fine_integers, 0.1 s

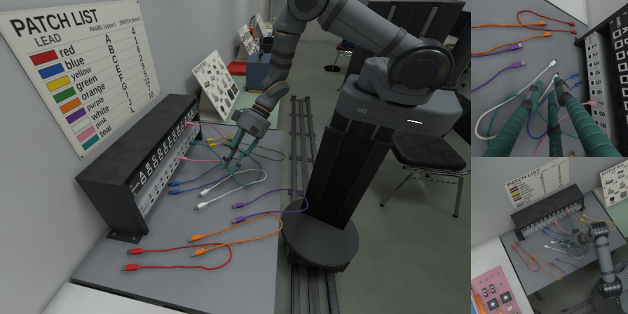R 411 -348 103, 62 -23 -75, 70 -26 66, 30. Base. Camera 842 -49 576, -66 -41 -63, -52 86 -1
41101,-34824,10261,20501,14254,5438,2958,0,0,0

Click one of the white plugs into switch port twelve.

42421,-38200,7761,19983,14977,5734,2960,-2,3,2
